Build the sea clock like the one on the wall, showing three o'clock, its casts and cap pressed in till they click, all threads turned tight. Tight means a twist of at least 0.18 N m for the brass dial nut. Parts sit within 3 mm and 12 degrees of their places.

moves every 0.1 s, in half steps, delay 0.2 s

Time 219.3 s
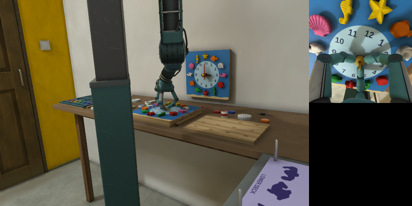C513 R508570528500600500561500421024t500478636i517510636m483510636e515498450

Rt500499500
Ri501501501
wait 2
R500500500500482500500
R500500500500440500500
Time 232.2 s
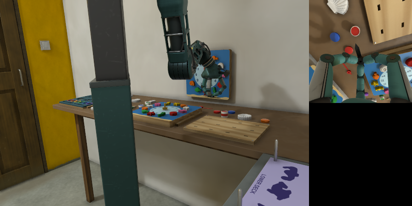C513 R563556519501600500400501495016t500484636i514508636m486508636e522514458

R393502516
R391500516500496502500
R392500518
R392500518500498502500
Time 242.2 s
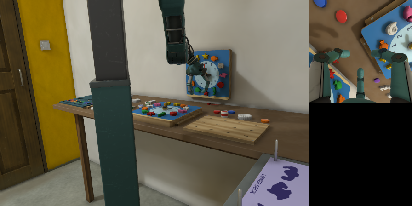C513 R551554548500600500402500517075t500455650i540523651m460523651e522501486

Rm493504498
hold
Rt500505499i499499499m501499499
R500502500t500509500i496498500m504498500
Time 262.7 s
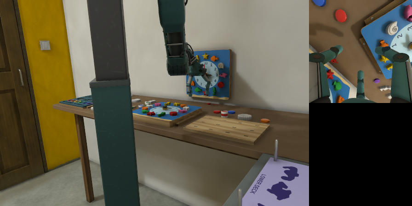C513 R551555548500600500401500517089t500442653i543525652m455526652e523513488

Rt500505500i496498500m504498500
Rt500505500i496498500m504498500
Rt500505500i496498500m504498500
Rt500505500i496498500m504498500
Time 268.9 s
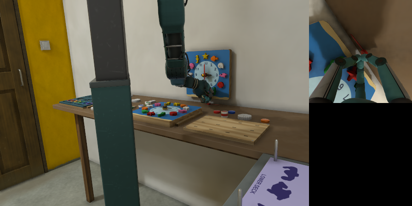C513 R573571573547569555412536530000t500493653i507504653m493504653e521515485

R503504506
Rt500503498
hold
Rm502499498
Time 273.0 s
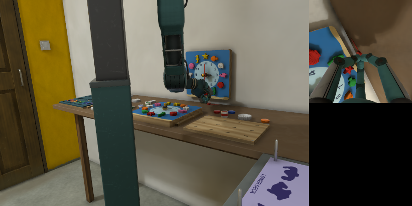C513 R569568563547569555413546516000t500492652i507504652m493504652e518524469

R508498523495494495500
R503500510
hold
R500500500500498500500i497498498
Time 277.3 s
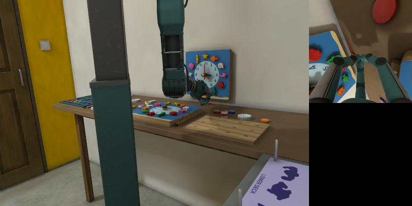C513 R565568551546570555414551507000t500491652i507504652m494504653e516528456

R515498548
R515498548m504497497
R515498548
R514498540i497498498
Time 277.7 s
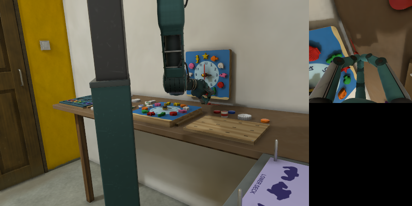C513 R568568560546570555414551507000t500491652i507504652m494504653e518526464

R511498533
R507500519
R503500510
hold
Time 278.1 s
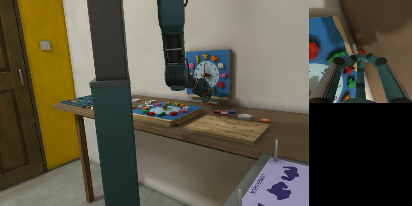C513 R571568568546570555414551507000t500492652i507504652m494504652e520522474

hold
hold
hold
R504508512509500493500
R509518523516500487500
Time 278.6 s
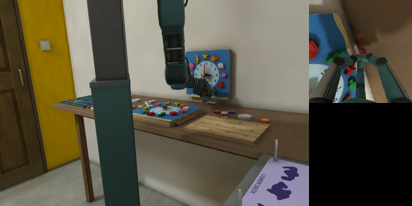C513 R571568569546570555414551507000t500492652i507504652m494504652e520521475

R512520528513498490500
R514516524505498495500
R510514515
R505510507502500500500t500504497i492495495m509495495
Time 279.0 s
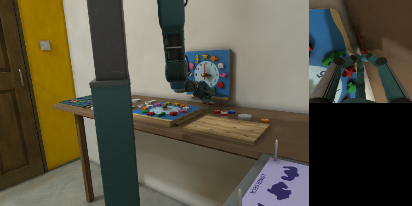C513 R573571573550562560417555511000t500492652i507504652m494504652e521518481

R502506502t500501499i496498498m505497498
hold
Rm504498498
hold
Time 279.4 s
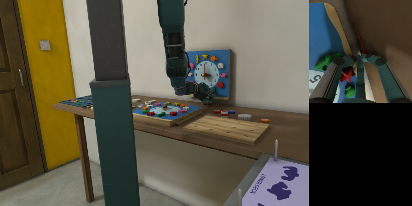C513 R573573575550561562418556511000t500492651i507504652m494504652e522515485

hold
hold
hold
hold
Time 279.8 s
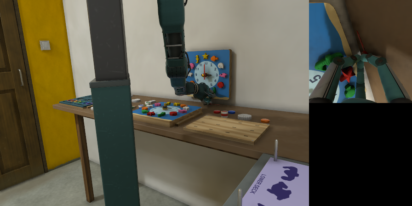C513 R573573575550561561418556511000t500492651i507504652m493504653e521515485

R500504490
R497504478
R494504471
R491502467
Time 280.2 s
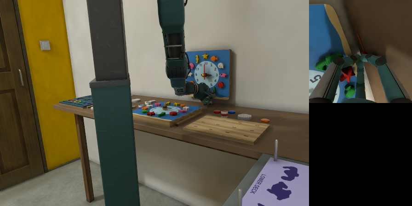C513 R573573574550561561418556511000t500491652i507504652m493504653e521515484

R489498469
R489500469
R492500471
R492500471
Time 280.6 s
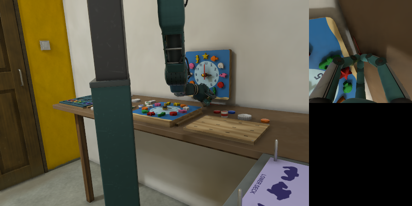C513 R572573568550561561418556511000t500491652i507504652m493504653e520521475

R491500469
R491500469
R491500469
R490500471
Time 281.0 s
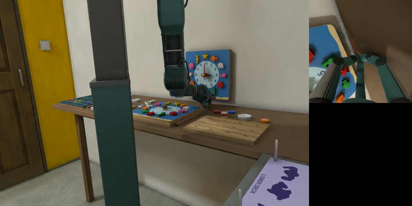C513 R570573561550561561418556511000t500491652i507504652m493504653e518525467

R490494475
R489488477
R487482480
R485482482
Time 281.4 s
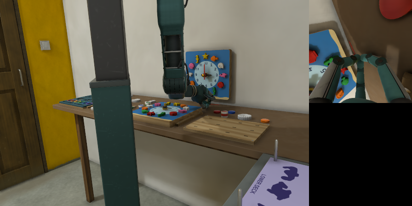C513 R568572556550561561418556511000t500491652i507504652m493504653e517527460

R490486487
R495492495
hold
R500500500
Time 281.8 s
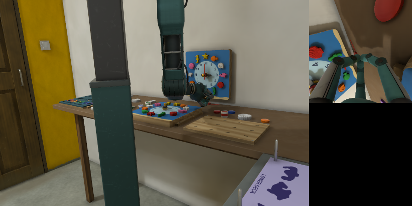C513 R565569552550561561418556511000t500491652i507504652m493504653e516528455

hold
hold
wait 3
R500498498
hold
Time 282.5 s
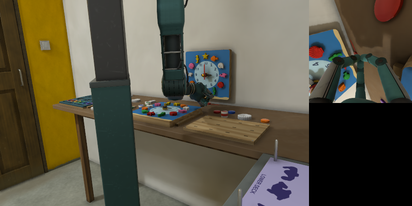C513 R565569552550561561418556511000t500491652i507504652m493504653e516529455

hold
hold
R506500515498500502500
R511498533496500503500
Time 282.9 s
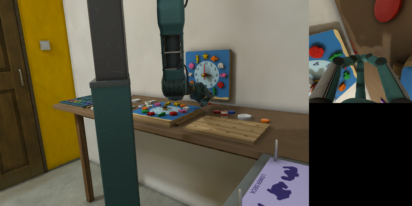C513 R565569552550561561418556511000t500491652i507504652m493504653e516529455

R515496544495500505500
R515498548493500505500
R515498548493500505500
R515496546493500505500
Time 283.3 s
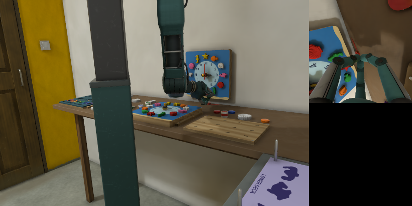C513 R567568559548564559416554510000t500491652i507504652m493504653e517527461

R514496540495500505500
R511498533497500505500
R505500519
R501498510
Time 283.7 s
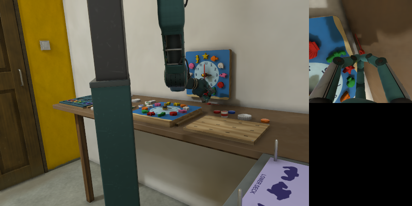C513 R570568568546568556415552507000t500491652i507504652m493504653e519523472

hold
hold
R500500500
R500500500498500500500
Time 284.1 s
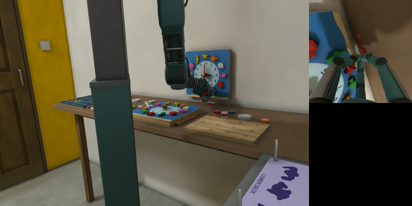C513 R571568570546569556414551507000t500491652i507504652m493504653e520521475

hold
R500500500500500500500
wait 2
R507508509509500493500
R511518521516500487500
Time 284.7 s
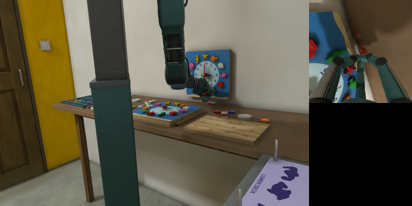C513 R571568570545569556414551507000t500491652i507504652m493504653e520521476

R514520524513500490500
R513516522505500495500
R510514513
R505510505t500504498i493496496m508495495
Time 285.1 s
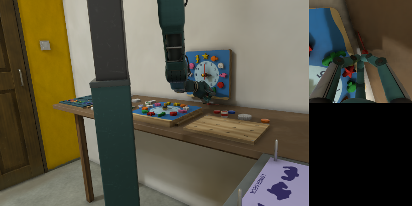C513 R573571573549562561417555511000t500491652i507504652m493504653e521518480

Rt500507497i490494494m511494493
R504504501t500502499i497498498m504498497
Rm504498498
Rt500501499
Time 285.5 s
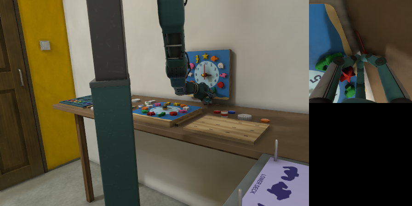C513 R574573575550561561418556511000t500492651i507504652m494504652e521515485

hold
R502504500
R500504490
R497502478
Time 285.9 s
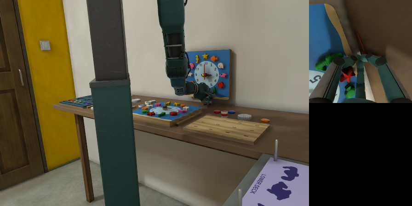C513 R574573575550561561418556511000t500492651i507504652m493504652e521515485

R494502471
R489502469
R489500469
R489500469
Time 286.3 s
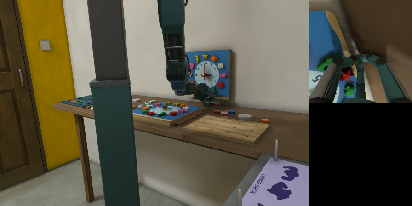C513 R573573571550562561418556511000t500492651i507504652m493504652e521519479

R492500471
R492500471
R491500469
R491500469
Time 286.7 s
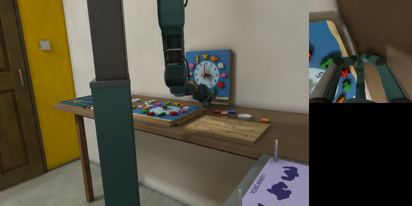C513 R571573565550562561418556511000t500492651i507504652m493504652e519523471

R492500471
R492498471
R490494473
R487488478
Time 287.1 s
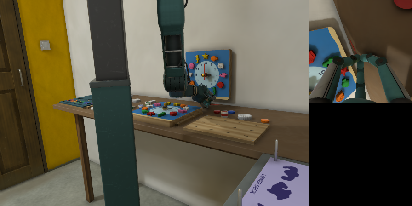C513 R569573559550562561418556511000t500492651i507504652m493504652e518526464

R485482480
R485480482
R490486487
hold
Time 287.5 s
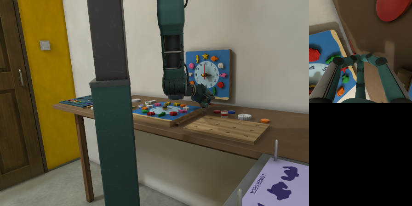C513 R567571554550562561418556511000t500492651i507504652m493504652e516528457

R500498498
hold
hold
hold
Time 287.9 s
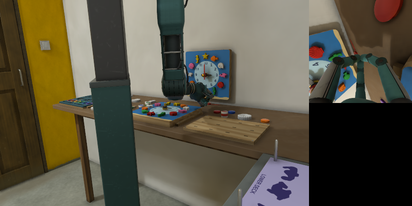C513 R565569552550562561418556511000t500492651i507504652m493504652e516529455

R495484497491504509500
R489468496483508519500
R483460496478508526500
R481462497474508526500
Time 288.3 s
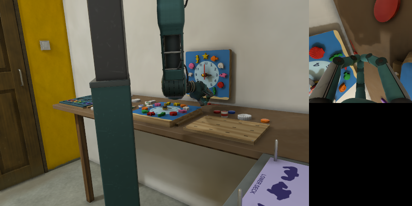C513 R565567552548566558416553511000t500492651i507504652m493504652e516529455

R483464496474510528500
R483468494474510528500m505497498
R483472494472510528500
R483476494472510528500
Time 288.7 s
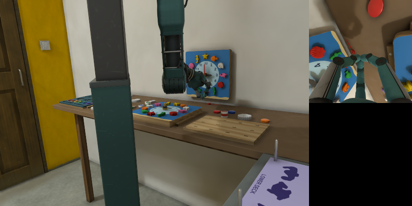C513 R561560550537583542407537509000t500492651i507504652m493504652e516527461

R485480494474510528500
R485484494474510526500i496498498
R485486494474510526500
R485490496474510528500
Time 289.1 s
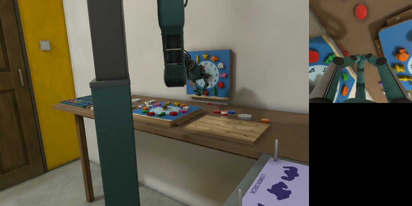C513 R557555549521595523402519510000t500491651i507504652m494504653e519522473

R487494496476510526500
R489498496479508521500
R493500497488504512500
R496498499495502505500
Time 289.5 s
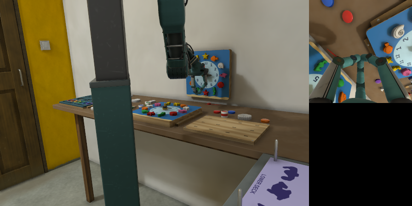C513 R553554547504600504401503515000t500491651i507504652m494504653e522516484

hold
hold
Rt500502500i497498499m504498498
Rt500492503i506504503m494503502
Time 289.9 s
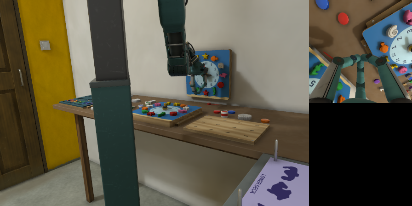C513 R552554547500600500401500516000t500491651i507504652m494504653e523513487

Rt500468508i523513508m477514507
Rt500447507i546527506m450529505
Rt500442500i556532498m448530500
Rt500458495i546526494m460523496
Rt500475494i528516493m473515493
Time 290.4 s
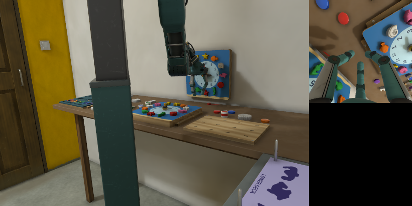C513 R552554547500600500401500516050t500463660i527516659m473516659e523513487

Rt500486496
Rt500492497i504502498
Rm497502498
Rt500506499i498499499m501499499
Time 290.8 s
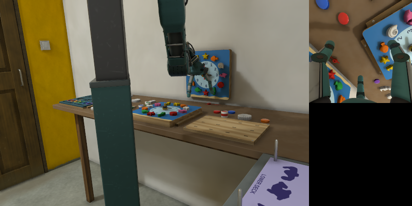C513 R552554547500600500401500516144t500420655i571541654m432539655e523513487

R500504500t500515500i493496500m507496500
R502506500i490494500m510494500
Rt500510500i490494500m509495500
Rt500505499i491495499m509495499
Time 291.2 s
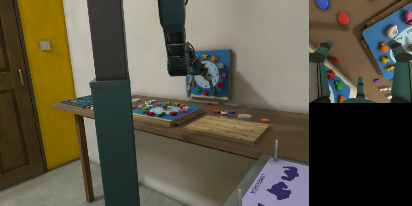C513 R552554547500600500401500516143t500422653i570541653m430540653e523513487

Rt500504500i491495500m509495500
Rt500504500i491495500m509495500
Rt500505500i490494500m510494500
Rt500507500i490494500m510494500
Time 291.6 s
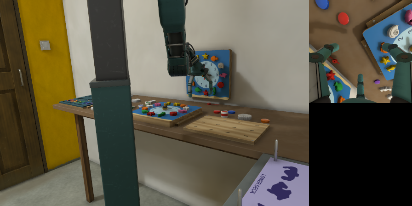C513 R552554547500600500401500516117t500433652i558533653m442533653e523513487

Rt500508500i490494500m510494500
Rt500508500i490494500m510494500
Rt500508500i490494496m510494496
Rt500508500i490494491m510494491
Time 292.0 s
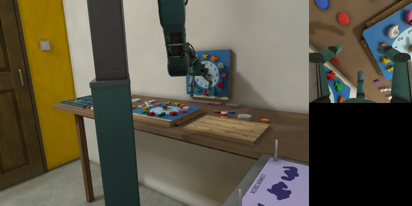C513 R552554547500600500401500516095t500440652i546527653m454527653e523513487

Rt500508500i490494487m510494487
Rt500511496i489494487m510494487
Rt500512492i490494492m510494492
Rt500511489i491495496m509495496
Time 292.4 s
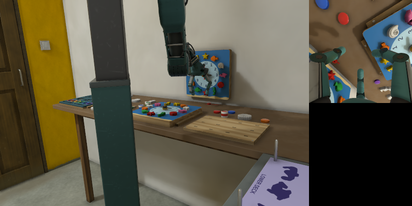C513 R552554547500600500401500516067t500450652i533519645m467519645e523513487

Rt500512488i498499499m503498499
Rt500511492i497498500m504498500
Rt500509495i498499500m502499500
Rt500506498
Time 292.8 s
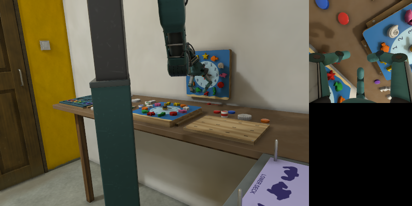C513 R552554547500600500401500516042t500465641i523513637m477513637e523513487

Rt500499501i499499499m501499499
Rt500496501i494497497m506497497
Rt500502500i499500500m501500500
hold
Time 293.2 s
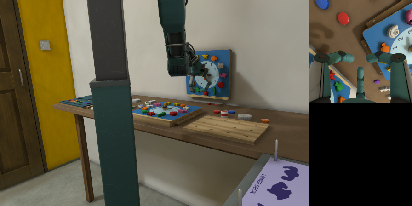C513 R552554547500600500401500516033t500474637i521512637m479512637e523513487

Rt500505499
hold
hold
hold
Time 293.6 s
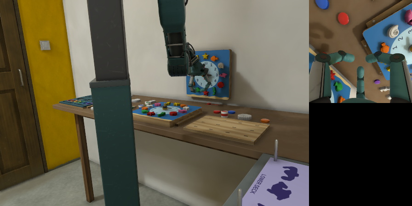C513 R552554547500600500401500516030t500476637i520512636m480511636e523513487

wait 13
Rt500498502i503501502m497502502
Rt500485511i513508511m487508511
Rt500467517i532519518m468519518
Rt500449514i545526514m455526514
Rt500459506i540523505m460523505
Rt500475499
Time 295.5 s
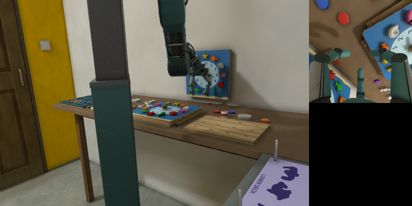C513 R552554547500600500401500516076t500454651i540523652m460523652e523513487

Rt500488498
hold
Rt500496499
hold
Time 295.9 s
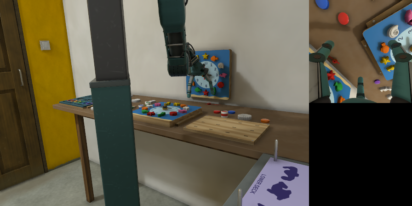C513 R552554547500600500401500516148t500418653i572542653m428542653e523513487

R500502500t500507500i496498500m504498500
R500504500t500506500
R500506500
Rt500502500i497498500m503498500
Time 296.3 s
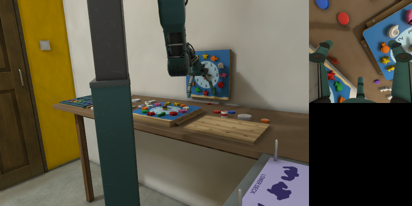C513 R552555547500600500401500516145t500420653i570541653m430541653e523513487

Rt500502500i497498500m503498500
Rt500502500i497498500m503498500
Rt500503500i497498500m503498500
Rt500503500i497498500m503498500
Ri497498499m503498499
Rt500503499i497498499m503498499
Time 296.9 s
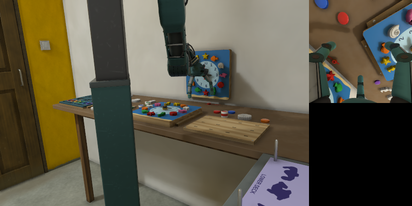C513 R552555547500600500401500516132t500425653i564537653m436537653e523513487

Rt500503500i497498500m503498500
Rt500503500i496497500m504498500
Rt500503500i495497500m505497500
Rt500503500
Rt500503500i496497500m504498500
Rt500503500i495497500m505497500
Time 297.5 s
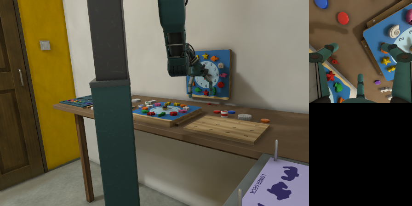C513 R552555547500600500401500516117t500431653i557533652m443533652e523513487

Rt500504500
Rt500504500i495497500m504497500
Rt500504500i495497500m505497500
Rt500504500i495497500
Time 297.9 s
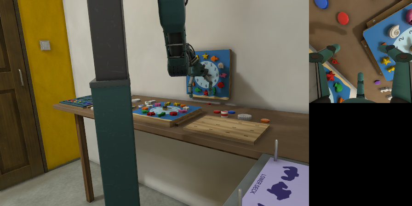C513 R552555547500600500401500516107t500435653i552530652m448530652e523513487

Rt500504500i495497500m505497500
Rt500504500i495497500m505497500
Rt500504500i496497500
Rt500504500i496497500m504497500
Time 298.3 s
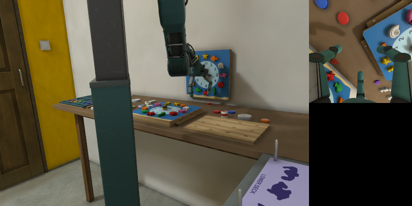C513 R552555547500600500401500516096t500440653i546527652m453527652e523513487

Rt500504500i496497500m504497500
Rt500504500i496498500m504497500
Rt500505500i496498500m504498500
Rt500505500i496498500m504498500
